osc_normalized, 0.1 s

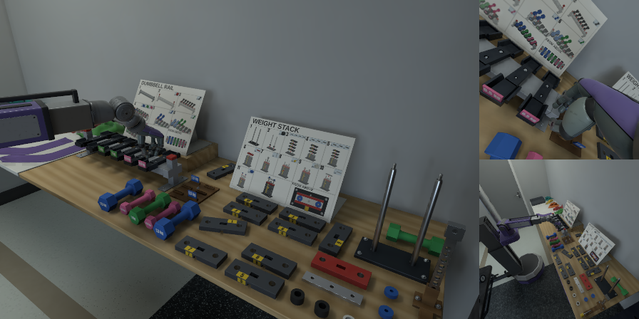R 690 -216 154, 0 1 -100, 99 -14 0, 18, tips 15 31 122, 24 64 123, 7 64 123, -9 32 78, -18 32 70. Base. Camera -130 -1003 630, 81 41 -41, 46 -89 2

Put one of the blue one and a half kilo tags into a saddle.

[0.002, -0.169, -0.039, -0.001, -0.002, 0.011, 0.62, 0.000, 0.000, 0.000, 0.000, 0.000, 0.000, 0.000, 0.000, 0.000, 0.000, 0.000, 0.000, 0.000, 0.000, 0.000, 0.000, 0.000, 0.000]
